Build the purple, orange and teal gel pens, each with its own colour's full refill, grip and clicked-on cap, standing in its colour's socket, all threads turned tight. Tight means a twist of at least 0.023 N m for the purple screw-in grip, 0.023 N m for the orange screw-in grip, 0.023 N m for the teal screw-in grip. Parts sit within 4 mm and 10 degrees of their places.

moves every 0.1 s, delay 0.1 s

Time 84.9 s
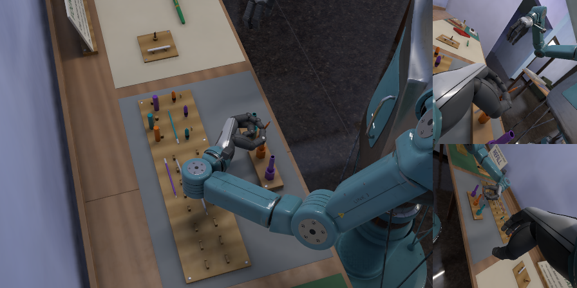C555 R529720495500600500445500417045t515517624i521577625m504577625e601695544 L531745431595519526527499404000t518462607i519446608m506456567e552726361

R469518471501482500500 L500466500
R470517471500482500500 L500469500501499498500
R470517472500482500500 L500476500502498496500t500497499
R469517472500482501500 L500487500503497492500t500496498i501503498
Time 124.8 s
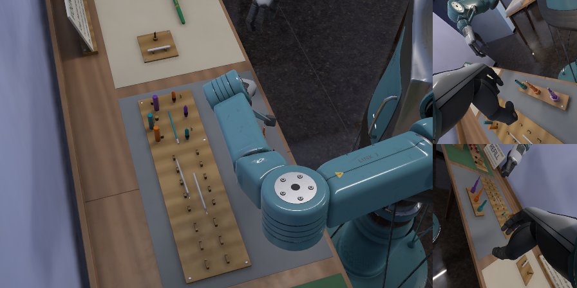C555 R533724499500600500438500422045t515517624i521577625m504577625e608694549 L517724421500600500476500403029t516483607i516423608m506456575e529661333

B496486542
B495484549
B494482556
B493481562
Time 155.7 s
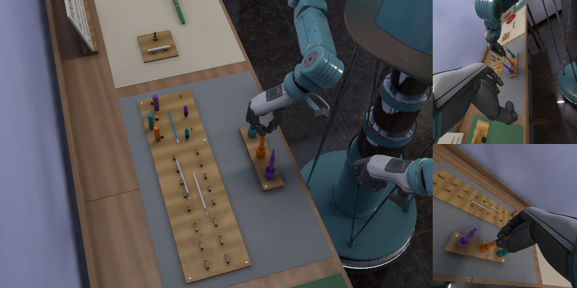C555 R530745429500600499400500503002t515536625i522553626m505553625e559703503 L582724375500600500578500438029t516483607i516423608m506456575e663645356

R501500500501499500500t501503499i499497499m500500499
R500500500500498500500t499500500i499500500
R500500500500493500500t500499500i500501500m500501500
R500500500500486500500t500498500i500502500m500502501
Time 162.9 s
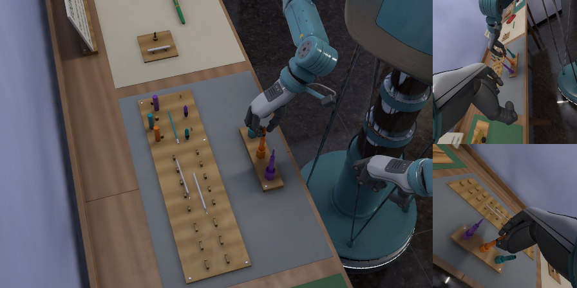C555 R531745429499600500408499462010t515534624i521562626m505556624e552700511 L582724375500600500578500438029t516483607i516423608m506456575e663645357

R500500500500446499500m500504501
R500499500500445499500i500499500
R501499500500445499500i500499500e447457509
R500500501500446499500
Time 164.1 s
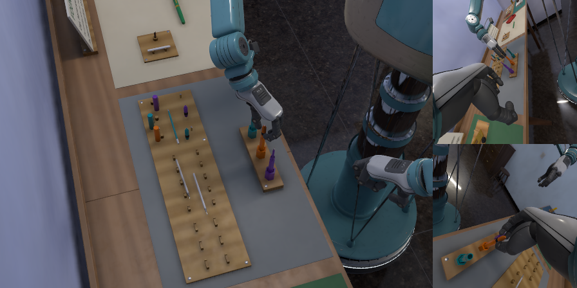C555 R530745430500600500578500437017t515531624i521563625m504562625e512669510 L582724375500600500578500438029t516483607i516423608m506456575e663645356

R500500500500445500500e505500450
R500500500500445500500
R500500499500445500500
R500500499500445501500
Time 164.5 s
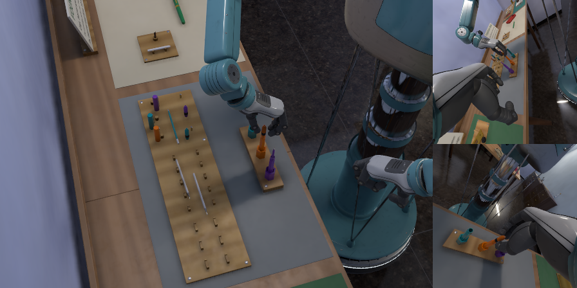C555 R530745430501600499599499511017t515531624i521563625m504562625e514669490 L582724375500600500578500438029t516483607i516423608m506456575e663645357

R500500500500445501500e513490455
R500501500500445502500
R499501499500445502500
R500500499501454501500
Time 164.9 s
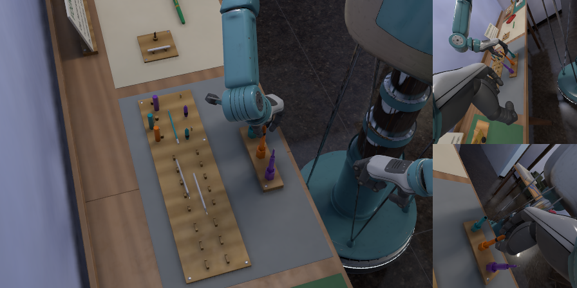C555 R530745430500600499561500580017t515531624i521563625m504562625e519666472 L582724375500600500578500438029t516483607i516423608m506456575e663645357

R500500500501474501500
hold
hold
hold
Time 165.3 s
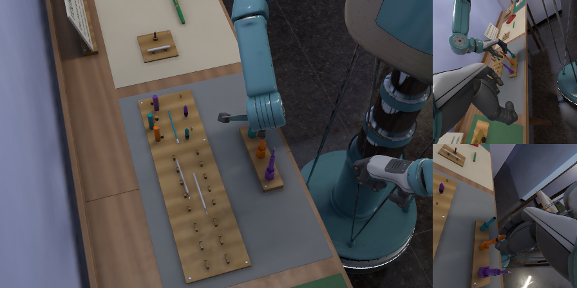C555 R530745430500600500531500595017t515531624i521563625m504562625e522666467 L582724375500600500578500438029t516483607i516423608m506456575e663645357

R500500500500501500500t500505500i500496500m500497500
R500500500500502499500i500495500m500496500
R500500500500503499500t500505500i500495500
R500500500500506500500t500505500i500495500m500496500
R500500500500515500500t500505500i500495500m500496500
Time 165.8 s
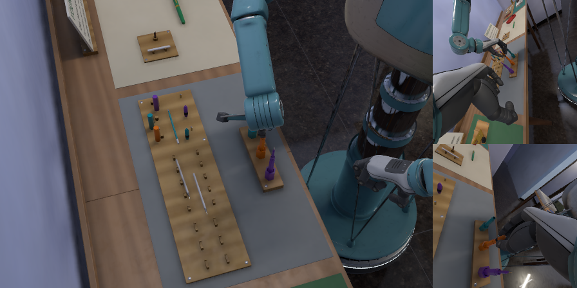C555 R530745430501600500534500594009t515535624i521559625m505559625e522666467 L582724375500600500578500438029t516483607i516423608m506456575e663645357

R500500500500525500500t501500500i500499500m500496501
R500500501500538500500m500496500e489501517
R500500501500549500500m500495500
R499500500500554500500t500505499i499496499m500500499
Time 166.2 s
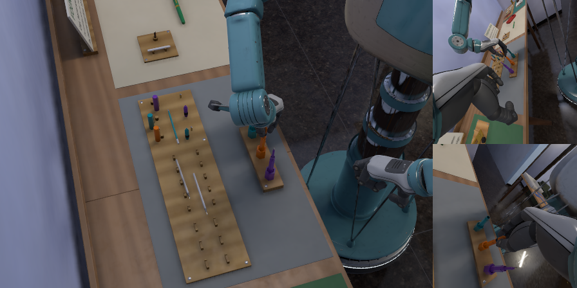C555 R530745430500600500565500576005t515536625i522557626m505555626e520667471 L582724375500600500578500438029t516483607i516423608m506456575e663645357

R500500501500554500500t500510497i499493498m500500499
R500500501500554500500t501514496i499491497m500500499
R500500500499555499500t501512496m500498499e488500550
R500500500499555499500
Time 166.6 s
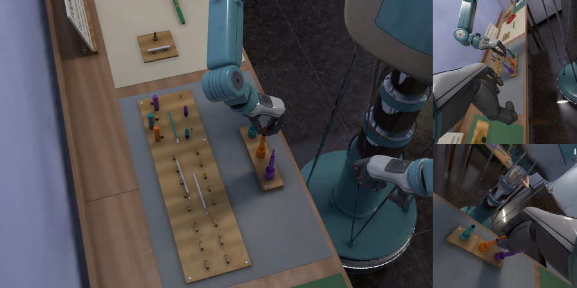C555 R530745430499600500600501507002t514538624i521556626m504554625e514669488 L582724375500600500578500438029t516483607i516423608m506456575e663645357

R500500500500554500500m500497498
R501500500500549500500t502510497
R501500500499545500500
R501500500499542499500
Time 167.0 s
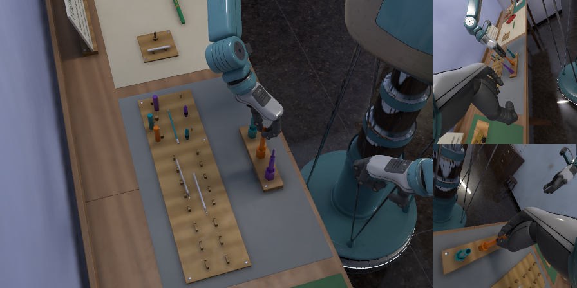C555 R530745430499600501576501435001t514539624i521556626m504554624e511667508 L582724375500600500578500438029t516483607i516423608m506456575e663645357

R502499500500541499500e509509526
R502499499500540499500e521525527
R501500499500543500500e530534525
R499500499500546500500
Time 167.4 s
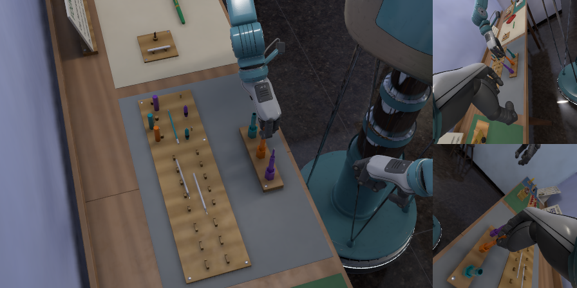C555 R531745430500600501526501404001t514538624i521556626m504554624e515671519 L582724375500600500578500438029t516483607i516423608m506456575e663645357

R498500499500549500500
R498500499500553501500
R499501499500556501500
R499501499500557501500
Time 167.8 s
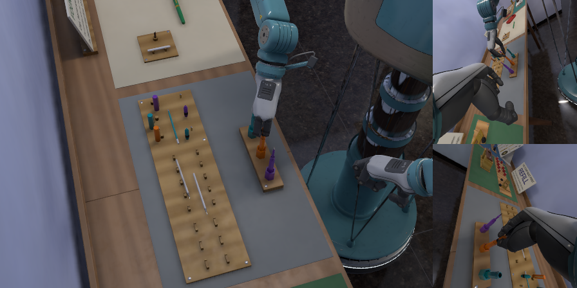C555 R531744430501600500458501409001t512538624i521555625m504554624e531687524 L582724375500600500578500438029t516483607i516423608m506456575e663645357

R499501500501556500500
R499501500501556500500
R501501500501545500500
R502501500501524500500t505511497i500496499
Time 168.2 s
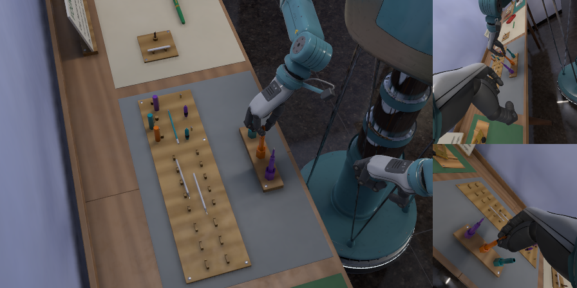C555 R530744429501600499405500469001t511538624i521553625m504555625e553701512 L582724375500600500578500438029t516483607i516423608m506456575e663645357

hold
hold
R500501500501500500500t505507498i499498499m500497499
hold
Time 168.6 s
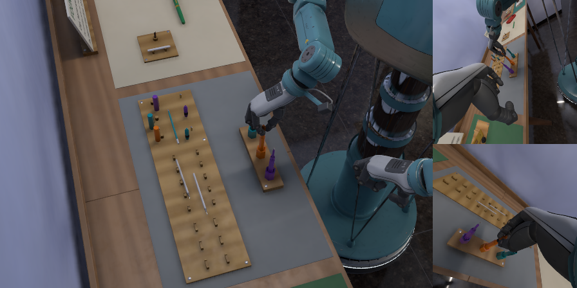C555 R531744429500600499401500489000t511539624i522552625m504556625e559703506 L582724375500600500578500438029t516483607i516423608m506456575e663645357

hold
R500500500500499500500t505506498
R500500500500497500500t502501499i500503500m500500499e494498503
R500500500500492500500t502495500i500508501m500504500
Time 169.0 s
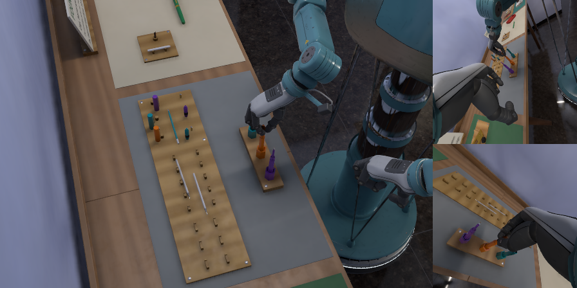C555 R531745429500600500401500489000t514539624i521552625m504557626e559703506 L582724375500600500578500438029t516483607i516423608m506456575e663645356

R500500500500485500500t501492501i500510501m501506500
R500500500500473500500i500509501m501505500
R500500500500462500500
R500500500500453500500i500501500m500501500e456477534
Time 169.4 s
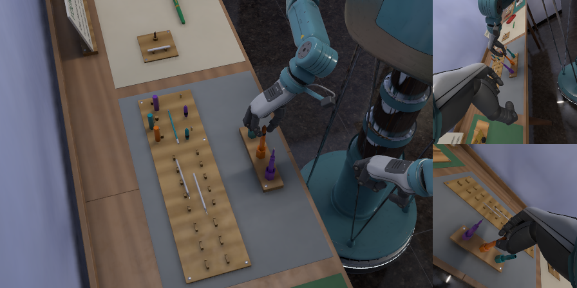C555 R531745429500600500406500466014t515533624i521561625m504562625e553701512 L582724375500600500578500438029t516483607i516423608m506456575e663645357

R500500500499447500500
R501500501499444499500
R501499500500445499500
R500499500500449499500
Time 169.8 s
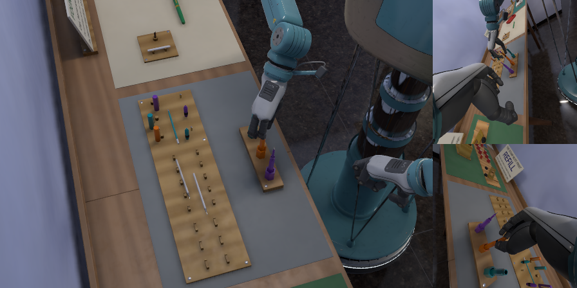C555 R531745430500600500454500411017t515531625i521563625m504563625e533688524 L582724375500600500578500438029t516483607i516423608m506456575e663645357

R499499501500453499500
R499499501499456499500e465464482
R498500500499458499500
R497500500500461500500
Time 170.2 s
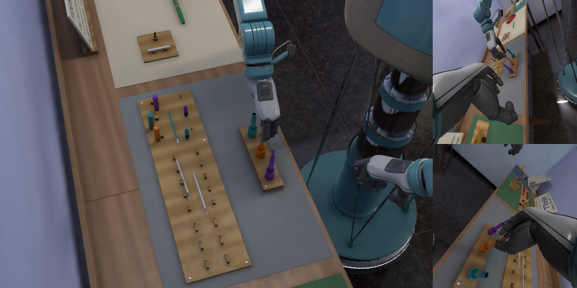C555 R531745430500600500522500403017t515531625i521562625m504563625e516673520 L582724375500600500578500438029t516483607i516423608m506456575e663645356

R499499499500472500500
R501499499499487499500
hold
hold
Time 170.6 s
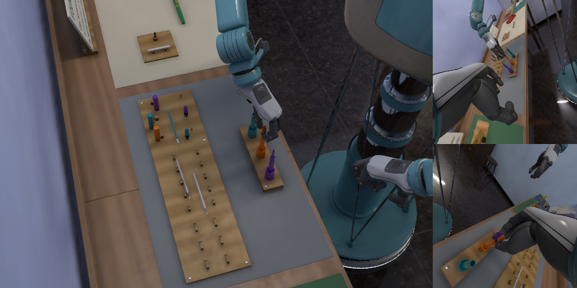C555 R530745430500600500558500419017t515531625i521562625m504563625e512669514 L582724375500600500578500438029t516483607i516423608m506456575e663645356

R500499499501500500500t500503500i500499500m500499500
R500499499501501501500t500507500i500495500m500495500
R500500500501502501500i500495500
R500500501501505500500t500506500i500494500m500495500
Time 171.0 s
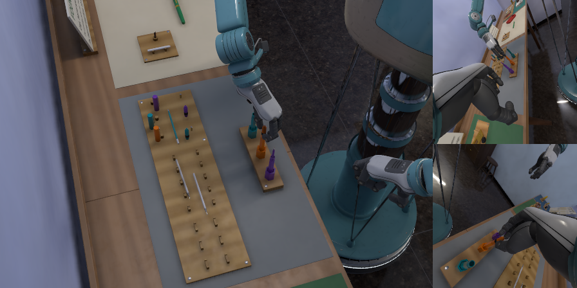C555 R531744430500600500558500419013t515533625i521561626m504562625e512669513 L582724375500600500578500438029t516483607i516423608m506456575e663645356

R500500500500514500500t500504500i500494500m500495500
R500501500500524500500t500501500i500499500m500495500
R502501500500534500500t500501499i500500499m500495500e515516520
R502501500500540500500t501507498i500495498m500499499e528530524
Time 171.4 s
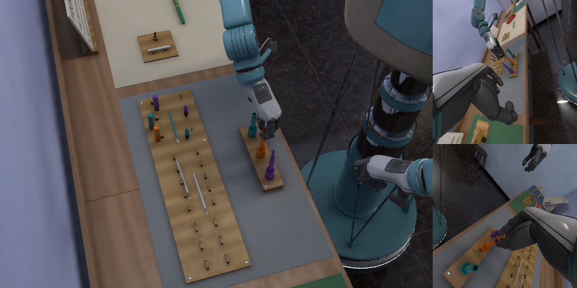C555 R530744430500600501541501409005t514536626i521557626m504555626e513669516 L582724375500600500578500438029t516483607i516423608m506456575e663645357

R500500500500546500500t502513496i499491497m500499498
R499500499500550501500t503519494i499488496m500497497
R499499498499553501500t503519494i499488496m500495498
R498499499499554501500m500495498
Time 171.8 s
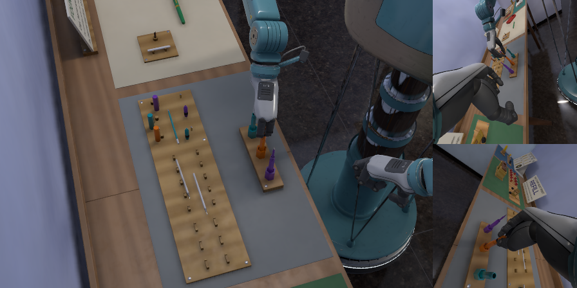C555 R531745430500600501479502402001t513539625i521555625m504554625e526682524 L582724375500600500578500438029t516483607i516423608m506456575e663645357

R498500500500554501500t505518494i499488496m500496498
R499500500500553501500
R499500499501553501500i498491497
R500500499501553501500e543518454
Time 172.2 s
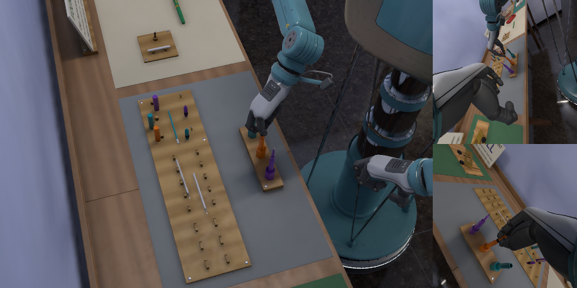C555 R530744430500600500416500445000t509541624i522551625m503555625e547698517 L582724375500600500578500438029t516483607i516423608m506456575e663645357

R500500499501540501500e524508463
R500500500501519500500
R500500500500505500500
hold
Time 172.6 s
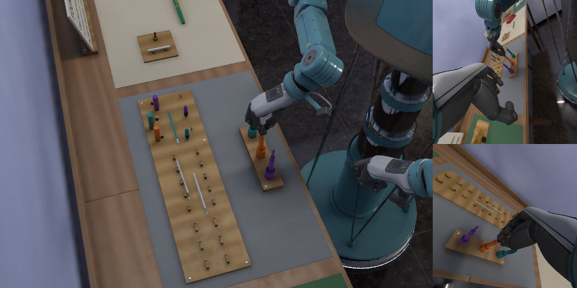C555 R530744429500600501400500497000t507543623i521548624m503557626e559702503 L582724375500600500578500438029t516483607i516423608m506456575e663645357

Rt510514495
Rt505507498i500498499m501497499
Rt500499500i500501500m500500501
Rm500501500
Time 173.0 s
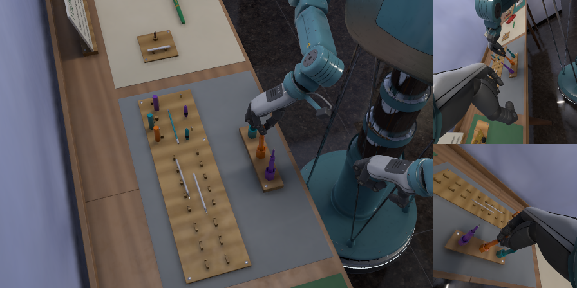C555 R531744429500600500400500498000t506543623i521548624m503557626e559702503 L582724375500600500578500438029t516483607i516423608m506456575e663645357

Rt501498500i500502500m500502499
Rt502498500i500503500m500502499
Rt502497500i500505500m500503499
Rt505489501i500514502m500509500
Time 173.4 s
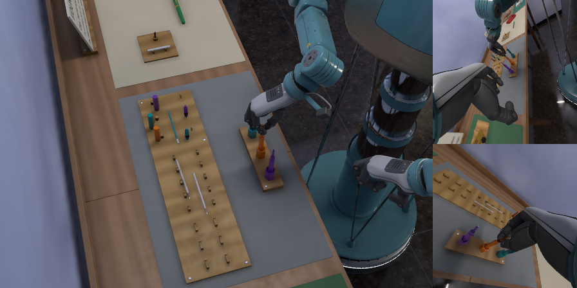C555 R531744429500600500400500498000t506540623i521549623m503560626e559702503 L582724375500600500578500438029t516483607i516423608m506456575e663645357

Rt506484501i500523502m501515500
Rt507486501i500524501m501512500
Ri500511500m501505500
Ri500502500m500498500
